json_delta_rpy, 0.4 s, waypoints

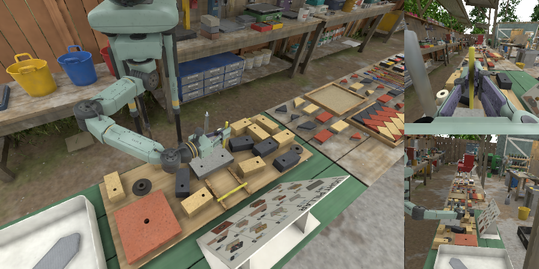R 624 345 199, -49 87 0, 87 49 0, 8. Base. Camera 1146 185 715, -70 9 -70, 12 99 1

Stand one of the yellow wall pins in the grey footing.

{"arm": {"position": {"x": -1.2, "y": 0.8, "z": -18.2}, "rotation": {"roll": -0.1, "pitch": -0.1, "yaw": 0.0}, "grip": 0.00}, "base": {"forward": 0.1, "left": 0.0, "turn_left": 0.0}}
